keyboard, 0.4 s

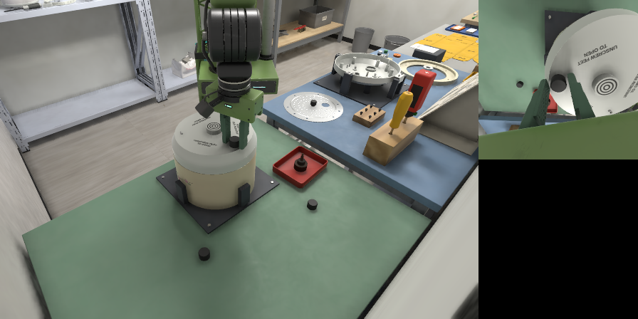R -9 406 521, 0 100 0, -87 0 50, 33. Base. Camera 585, 0 66 75, 100 0 0

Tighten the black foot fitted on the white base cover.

> q36
